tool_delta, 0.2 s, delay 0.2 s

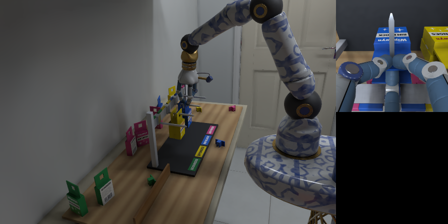R 53 463 1092, -7 100 5, -79 -3 -61, 3, tips 0 -7 147, 7 5 147, -11 7 147. Base. Camera 673, -3 42 91, 100 7 0

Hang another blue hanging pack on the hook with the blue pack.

R500500500500500500512t500492500i505503500m495503499 B500500500
